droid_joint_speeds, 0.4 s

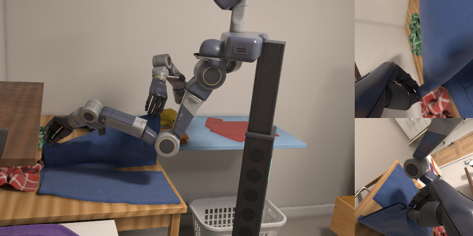R joints 13 52 -62 110 73 -86 -45, 318 84 1055, 21 15 -97, -51 86 2, 0, tips 15 43 124, 20 58 124, 3 54 126, -13 50 122, -28 52 110. L joints 22 29 -8 76 28 -54 -82, 656 320 942, 53 40 -74, -65 75 -6, 0, tips 14 -39 125, 20 -56 127, 4 -52 126, -12 -47 122, -28 -49 110. Torso joints 654. Base. Camera -187 1600 1493, 25 -93 -27, -96 -28 9

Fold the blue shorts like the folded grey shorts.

[-0.20, 0.04, -0.02, 0.00, -0.10, 0.06, 0.18, 1.00, 0.000, 0.000, 0.000, 0.000, 0.000, 0.000, 0.000, 0.000, 0.000, 0.000, 0.000, 0.000, 0.000, 0.000, 0.000, 0.07, -0.03, 0.02, 0.06, 0.06, -0.06, -0.08, 1.00, 0.000, 0.000, 0.000, 0.000, 0.000, 0.000, 0.000, 0.000, 0.000, 0.000, 0.000, 0.000, 0.000, 0.000, 0.000, 0.000, 0.000, 0.000, 0.000]
